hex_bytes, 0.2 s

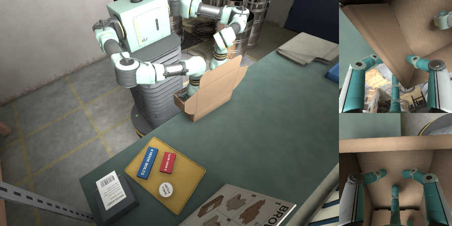R 67 708 605, 1 100 -2, -2 2 100, 39, tips 0 -31 145, 22 12 144, -23 13 144. L 185 675 725, -4 100 -3, -84 -5 -54, 52, tips 0 36 146, 28 -16 145, -28 -17 145. Base. Camera 1503, -8 78 61, 100 10 0

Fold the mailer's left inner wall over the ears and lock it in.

800800800800800800A928008008008008008008008008007FE80584583F7F2801AE98007BE7F07C38247F28318237F2800800800
